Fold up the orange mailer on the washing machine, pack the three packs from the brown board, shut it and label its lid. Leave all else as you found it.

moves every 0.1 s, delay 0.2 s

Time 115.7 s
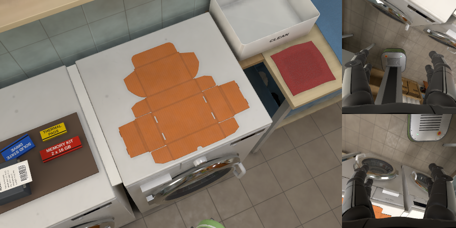C569 R526795260500600500434500425126t518426647i518574647m482574647r482426647e541745185 L439777247500600500566500575126t518574647i518426647m482426647r482574647e459730174

R500499499 L500499498
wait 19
Re500507500
Re500511502 Le500499500
hold
hold
L500499499
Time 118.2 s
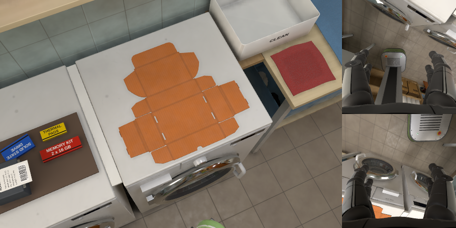C569 R526795260500600500434500425126t518426647i518574647m482574647r482426647e541747186 L439777247500600500566500575126t518574647i518426647m482426647r482574647e459730174

hold
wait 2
B502497498
B505490494
B509482490
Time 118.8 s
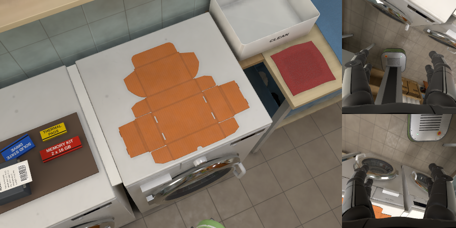C569 R526795260500600500434500425126t518426647i518574647m482574647r482426647e541748186 L439777247500600500566500575126t518574647i518426647m482426647r482574647e459730174

B513474485
B517467481
B521460477
B524454473
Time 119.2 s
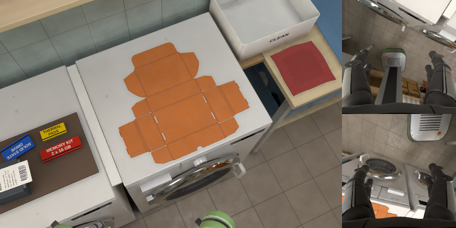C569 R532794268500600500431501427126t518426647i518574647m482574647r482426647e544748192 L445777258500600500569500572126t518574647i518426647m482426647r482574647e462730183

B526449470
B527445468
B529442466
B530439464
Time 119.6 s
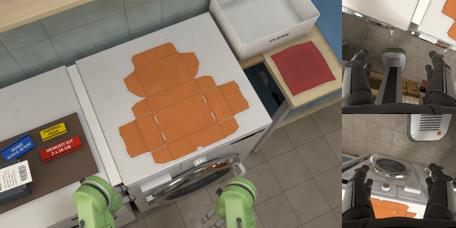C569 R547795289500600500426500433126t518426647i518574647m482574647r482426647e553748211 L460777286500600500575500567126t518574647i518426647m482426647r482574647e470730208

B531437463
B531436464
R501500499 B531437464
B530439465
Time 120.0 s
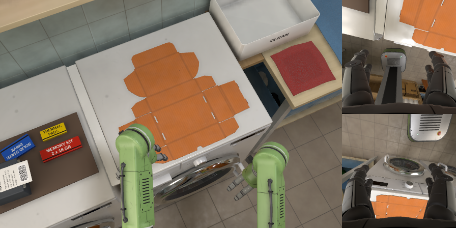C569 R571795313500600500419500441126t518426647i518574647m482574647r482426647e568748234 L483777319500600500581500558126t518574647i518426647m482426647r482574647e485730239

B529442466
B527446468
B525451471
B523456474
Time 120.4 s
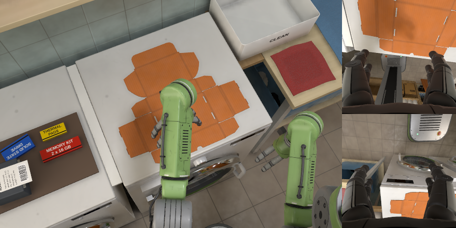C569 R596795334500600500413500450126t518426647i518574647m482574647r482426647e585748256 L510777349500600500587500550126t518574647i518426647m482426647r482574647e503730270

B520462478
B516468481
B512476486
B508484490
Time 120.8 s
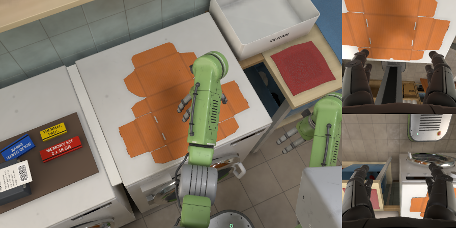C569 R615795348500600500410500456126t518426647i518574647m482574647r482426647e599748271 L530777369500600500590500544126t518574647i518426647m482426647r482574647e519730291

B504492495
hold
hold
hold
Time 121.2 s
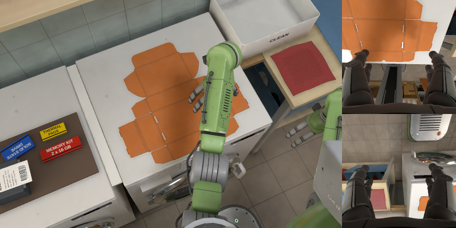C569 R622795351500600500409500459126t518426647i518574647m482574647r482426647e605747277 L537777375500600500591500541126t518574647i518426647m482426647r482574647e525730299

hold
hold
hold
hold
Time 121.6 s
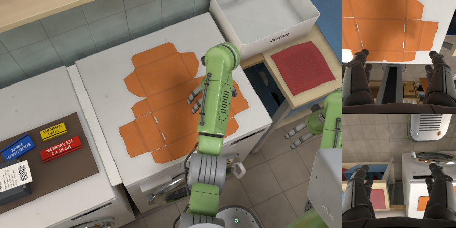C569 R621795351500600500409500458126t518426647i518574647m482574647r482426647e605748277 L536777374500600500591500541126t518574647i518426647m482426647r482574647e525730300

hold
hold
R497498500t500503500i500497500m500497500r500503500 L484498505504500506500t500497500i500504500m500504500r500496500
R495498502500500501500t500509500i500491500m500491500r500509500 L468497515508501513500t500491500i500509500m500509500r500491500
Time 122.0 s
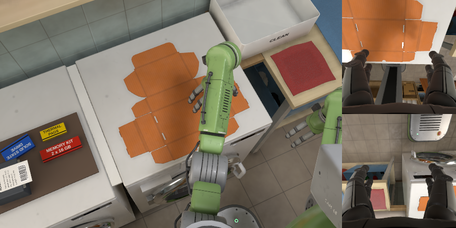C569 R621795351500600500409500458126t518426647i518574647m482574647r482426647e605748277 L537777375500600500591500541126t518574647i518426647m482426647r482574647e525730300

R492498505t500512500i500488500m500488500r500512500 L451494525513502521500t500488500i500512500m500512500r500488500
R489498506499500501500t500510500i500489500m500489500r500511500 L440489532517503526500t500489500i500511500m500511500r500489500
R488497507499500501500t500508500i500489500m500489500r500511500 L437482535519505528500t500492500i500511500m500511500r500489500
R488497506499500502500t500506500i500489500m500489500r500511500 L441476535519507529500t500494500i500511500m500511500r500489500
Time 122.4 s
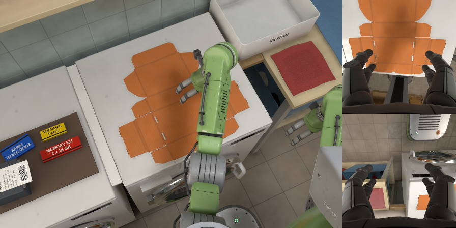C569 R619795353499600500409499458111t518436647i518563647m482563647r482437647e606747278 L521775383479597513590514541112t518564647i518436647m482436647r482564647e525730300

R488497506499500502500t500505500i500489500m500489500r500511500 L448470535519508528500t500495500i500511500m500511500r500489500
R487496505499500502500t500506500i500489500m500489500r500511500 L456467535520510528500t500495500i500511500m500511500r500489500
R488496505t500507499i500489496m500489496r500511496 L465463535520512527500t500493500i500511496m500511496r500489496
R488496505499500502500t500508499i500489492m500489492r500511492 L474462534519514526500t500492500i500511492m500511492r500489492
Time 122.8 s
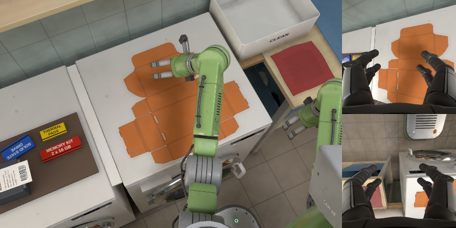C569 R614794356497600498409496458091t518444647i518551647m482551647r482449647e606746282 L497765398447575539584539539091t518556647i518449647m482449647r482551647e523733299

R487496506t500508500i500488487m500488487r500512487 L483460533518516525500t500491500i500512487m500512487r500488487
R487496506t500509497i500489487m500489487r500511487 L490461531517517524500t500491497i500511487m500511487r500489487
R487496505499500501500t500509493i500496493m500496493r500504493 L494461528516518523500t500491493i500504493m500504493r500496493
R488496504499501502500t500509490i500497495m500497495r500503495 L495464524514518523500t500492490i500503496m500503496r500497496
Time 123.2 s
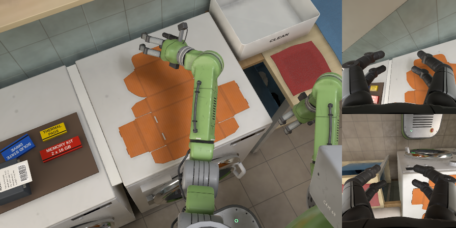C569 R608792359495600496409494459066t518453646i518536637m482536637r482464637e607745285 L487748414436540566573558535066t518546647i518464637m482464637r482536637e521737297

R490496504t500511487 L490466519512518522500t500490486
R491496505500502502500t500511495i500493497m500493497r500507497 L485470514510517521500t500490494i500504498m500504498r500496498
R491495505t500498501i500499500m500499500r500501500 L481474509508516521500t500491501i500513495m500513495r500487495
R492495505499502501500t500498499 L480479505506516520500t500503504i500501500m500501500r500499500
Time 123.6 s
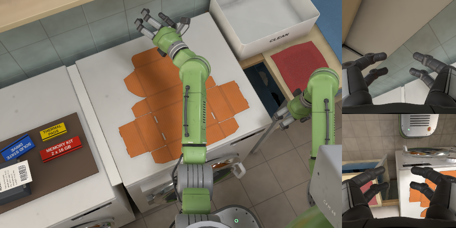C569 R604791361493600495409492460048t518467634i518531631m482531631r482469631e607744288 L483733424447509585560574530049t518534634i518469631m482469631r482531631e518739295

R493495505499503501500t500500496 L480486501503516518500t500501496r500502501
R494495504500503501500t500506497i500493497m500493497r500507497 L481491498501515517500
R495496503500502501500t500501499i500501500m500501500r500499500 L484494496500511514500t500499496
R496497502t500501499 L487496493500508510500t500499498i500498500m500498500
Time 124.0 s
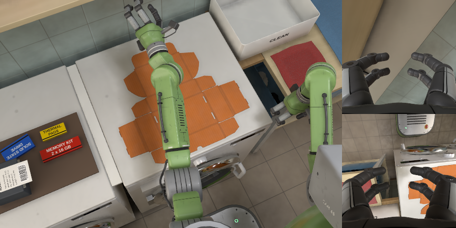C569 R600789364491599494408490463046t518468632i518530631m482530631r482470631e607743291 L476726427468492594544587523044t518532634i518472631m482472631r482528631e510740292

R497498501500501501500 L490498493499506508500
R498498501 L492499493498506507500
R498498502500501501500t500500499 L492501494497506507500
R496497503500502500500 L491504492496508508500
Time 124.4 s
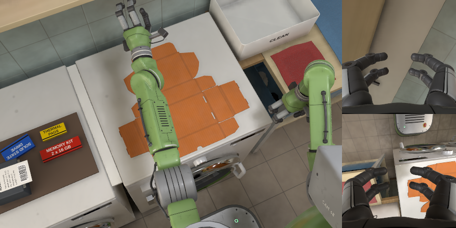C569 R599788365490599494407489465044t518470631i518530631m482530631r482470631e607742293 L471724425480489597533593517045t518530631i518470631m482470631r482530631e505726290

R494496504500502501500 L487509488493511511500e485483497
R493495505500502501500 L486514482490513514500e484494492
R492494505500502501500e500498505 L487522477486514515500e485497490
R491494504500502501500e499500508 L492526474483515514500e486496491
